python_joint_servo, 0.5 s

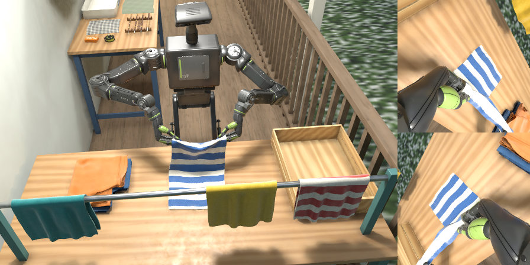R joints 83 57 -84 115 73 -52 146, 517 -109 988, 26 89 -38, 47 -45 -75, 0, tips 15 41 126, 21 53 126, 5 50 127, -13 47 122, -27 49 109. L joints 50 44 -41 114 63 -76 134, 516 103 984, 24 -89 -38, -47 -45 76, 0, tips 14 -40 125, 21 -52 126, 3 -49 126, -13 -47 122, -28 -49 109. Torso joints 392. Base. Camera 1754 -48 2119, -75 3 -66, 6 100 -3
right.servo_j([1.447, 0.987, -1.475, 2.004, 1.268, -0.908, 2.543])
right.gripper.move(0.000)
right.move_thumb(0.015, 0.041, 0.126)
right.move_index(0.021, 0.053, 0.126)
right.move_middle(0.005, 0.050, 0.127)
right.move_ring(-0.013, 0.047, 0.122)
right.move_little(-0.027, 0.049, 0.109)
left.servo_j([0.868, 0.773, -0.722, 1.990, 1.102, -1.325, 2.345])
left.gripper.move(0.000)
left.move_thumb(0.014, -0.040, 0.125)
left.move_index(0.021, -0.052, 0.126)
left.move_middle(0.003, -0.049, 0.126)
left.move_ring(-0.013, -0.047, 0.122)
left.move_little(-0.028, -0.049, 0.109)
torso.move(0.392)
base.move(0.000, 0.000, 0.000)

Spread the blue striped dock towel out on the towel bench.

right.servo_j([1.356, 1.042, -1.506, 2.127, 1.176, -0.900, 2.642])
right.move_thumb(0.021, 0.083, 0.102)
right.move_index(0.018, 0.030, 0.115)
right.move_middle(0.005, 0.036, 0.119)
right.move_little(-0.028, 0.049, 0.109)
left.servo_j([0.734, 0.839, -0.734, 2.112, 1.074, -1.304, 2.416])
left.move_thumb(0.020, -0.080, 0.102)
left.move_index(0.019, -0.029, 0.114)
left.move_middle(0.005, -0.035, 0.119)
left.move_ring(-0.013, -0.047, 0.121)
